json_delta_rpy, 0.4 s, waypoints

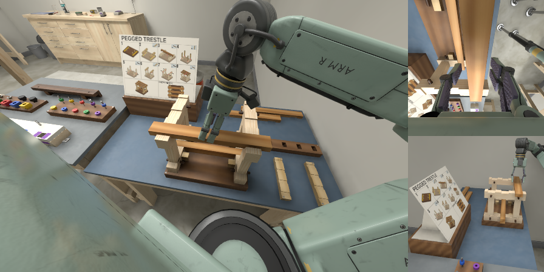R 475 177 286, -9 23 -97, -93 -36 0, 60. Base. Head 31 49. Camera 223 41 575, 56 34 -75, 52 -85 0

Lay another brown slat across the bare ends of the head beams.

{"arm": {"position": {"x": 72.1, "y": -2.9, "z": 20.0}, "rotation": {"roll": -4.6, "pitch": -1.6, "yaw": 0.1}}, "base": {"forward": 0.0, "left": 0.1, "turn_left": 0.0}, "head": {"pan": -0.9, "tilt": 0.0}}
